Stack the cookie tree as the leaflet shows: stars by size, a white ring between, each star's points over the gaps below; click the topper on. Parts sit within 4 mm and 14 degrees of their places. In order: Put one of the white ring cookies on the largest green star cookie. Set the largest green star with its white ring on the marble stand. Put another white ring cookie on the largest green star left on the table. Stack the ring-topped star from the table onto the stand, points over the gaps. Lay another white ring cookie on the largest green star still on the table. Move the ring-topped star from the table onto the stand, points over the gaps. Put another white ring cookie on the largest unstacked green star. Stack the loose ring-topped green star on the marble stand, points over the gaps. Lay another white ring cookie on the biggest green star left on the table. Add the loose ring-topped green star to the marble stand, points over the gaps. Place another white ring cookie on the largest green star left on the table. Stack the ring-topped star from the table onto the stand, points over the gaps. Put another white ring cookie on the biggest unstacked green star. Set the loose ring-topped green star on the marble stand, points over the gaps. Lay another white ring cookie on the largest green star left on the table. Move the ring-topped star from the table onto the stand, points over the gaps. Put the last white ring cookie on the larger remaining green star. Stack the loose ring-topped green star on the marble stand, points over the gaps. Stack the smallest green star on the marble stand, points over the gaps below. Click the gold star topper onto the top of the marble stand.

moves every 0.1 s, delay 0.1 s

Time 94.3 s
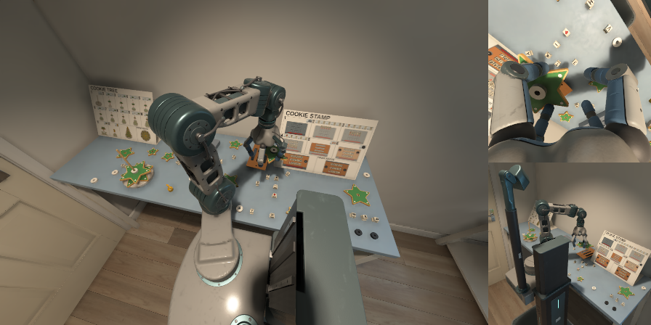C549 R516621370501600500402501518089t500439657i547500657m500548657r440500657e470546314 E422550

R455478511500485501500
R453480511500485501500
R451482510500485501500
R451483509500485500500
R451486508500485500500
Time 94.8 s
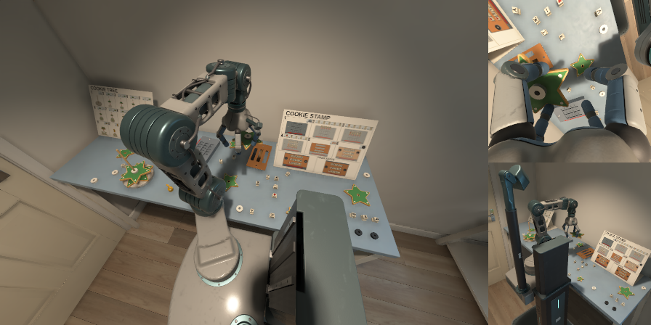C549 R490610375501600500401501489089t500439657i547500657m500548657r440500657e463547308 E422550

R450490507500485501500
R449494506500485501500
R449497504500485500500
R448500501500485500500
R448502499500485501500
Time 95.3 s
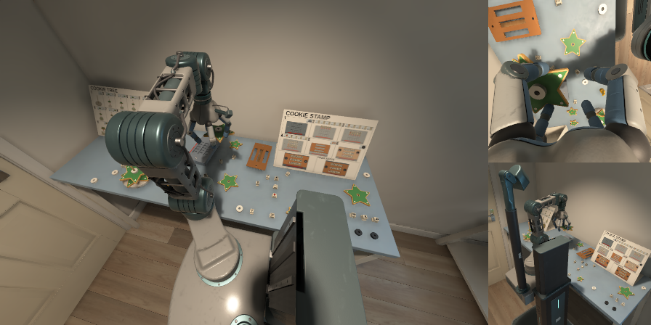C549 R461607377501600500408500462089t500439657i547500657m500548657r440500657e460546305 E422550

R449504497500485501500
R449505496500485500500
R448506495500486500500
R448505494501486501500
R449505493501486501500
